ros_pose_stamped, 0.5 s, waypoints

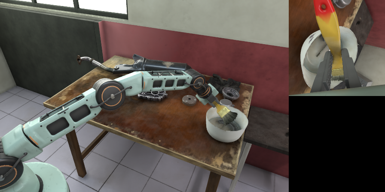R 179 -899 135, 0 -65 -76, 2 -76 65, 17. Camera -526 -316 787, 79 -24 -57, -30 -95 -1
pose: {position: {x: 0.1791, y: -0.8989, z: 0.1348}, orientation: {x: 0.938, y: 0.010, z: -0.005, w: 0.345}}
gripper: {position: 0.0167}

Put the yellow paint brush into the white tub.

pose: {position: {x: 0.1685, y: -0.9056, z: 0.0893}, orientation: {x: 0.939, y: -0.038, z: 0.121, w: 0.320}}
gripper: {position: 0.0000}
